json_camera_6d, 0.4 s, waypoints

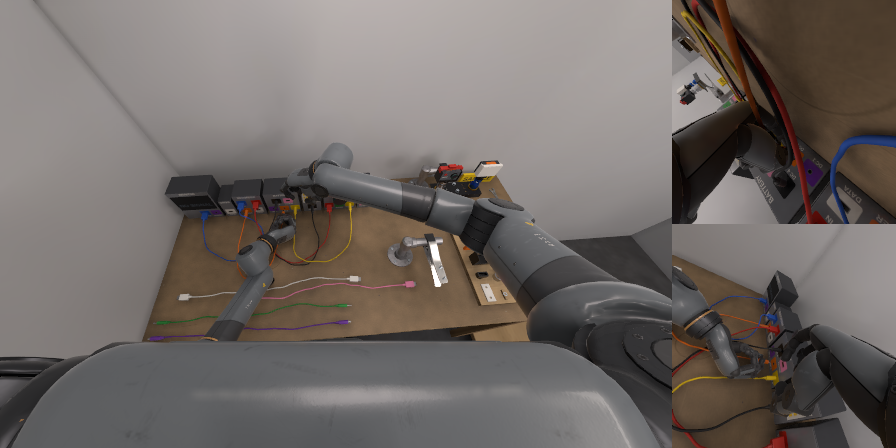R -113 -78 716, -7 53 85, -90 -40 18, 19, tips 17 22 108, 26 70 110, 6 44 75, -13 40 67. L -199 -22 829, -23 -73 64, -92 -6 -39, 0, tips 21 -39 123, 24 -55 121, 6 -50 120, -12 -33 68. Base. Head 0 58. Camera 1548, 0 -53 -85
{"right": {"position": [-0.113, -0.078, 0.716], "rotation": [-0.434, 0.749, -0.500, -0.898, -0.401, 0.180], "gripper": 0.019, "thumb": [0.017, 0.022, 0.108], "index": [0.026, 0.070, 0.110], "middle": [0.006, 0.044, 0.075], "ring": [-0.013, 0.040, 0.067]}, "left": {"position": [-0.199, -0.022, 0.829], "rotation": [-0.323, 0.678, 0.660, -0.918, -0.055, -0.392], "gripper": 0.000, "thumb": [0.021, -0.039, 0.123], "index": [0.024, -0.055, 0.121], "middle": [0.006, -0.050, 0.120], "ring": [-0.012, -0.033, 0.068]}, "base": [0.000, 0.000, 0.000], "head": [-0.001, 1.014]}

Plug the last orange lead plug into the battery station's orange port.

{"right": {"position": [-0.113, -0.078, 0.717], "rotation": [-0.434, 0.749, -0.500, -0.898, -0.401, 0.180], "gripper": 0.019, "thumb": [0.018, 0.021, 0.108], "index": [0.026, 0.070, 0.109], "middle": [0.006, 0.044, 0.075], "ring": [-0.013, 0.041, 0.066]}, "left": {"position": [-0.195, -0.027, 0.832], "rotation": [-0.313, 0.692, 0.650, -0.902, -0.004, -0.431], "gripper": 0.000, "thumb": [0.023, -0.063, 0.113], "index": [0.023, -0.040, 0.113], "middle": [0.006, -0.048, 0.119], "ring": [-0.013, -0.033, 0.068]}, "base": [0.000, 0.000, 0.000], "head": [-0.001, 1.014]}
